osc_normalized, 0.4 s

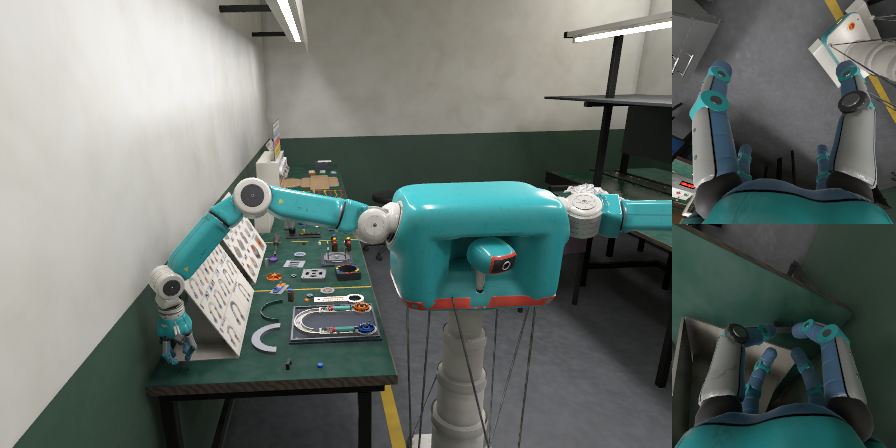R 135 -787 855, -9 0 -100, -36 -93 3, 28, tips 0 -21 123, 21 0 123, 0 20 123, -21 0 123. L 394 360 1071, 0 0 -100, 0 -100 0, 126, tips 0 73 123, 73 0 123, 0 -73 123, -73 0 123. Base. Camera 1175 -415 1516, -95 3 -30, 4 100 -2

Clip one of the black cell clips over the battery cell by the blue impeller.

[-0.034, -0.009, -0.171, 0.000, 0.000, -0.013, 0.54, 0.000, 0.000, 0.000, 0.000, 0.000, 0.000, 0.000, 0.000, 0.000, 0.000, 0.000, 0.000, 0.000, 0.000, 0.000, 0.000, 0.000, 0.000, -1.00, 0.000, 0.000, 0.000, 0.000, 0.000, 0.000, 0.000, 0.000, 0.000, 0.000, 0.000, 0.000, 0.000, 0.000, 0.000]
